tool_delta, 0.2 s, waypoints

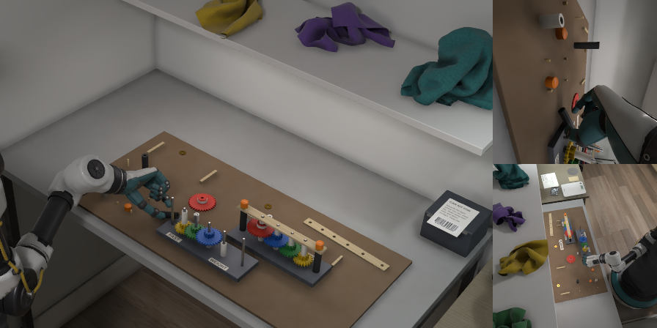R -128 1224 1459, 72 67 -20, 27 0 96, 16, tips 15 25 124, 15 68 125, 6 44 75, -10 40 66, -21 39 59. Base. Camera 1263, 3 60 80, 100 -5 0

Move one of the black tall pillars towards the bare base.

R510500509499500499499t500500500i500500500m500500500r500500500l500500500 B500500500
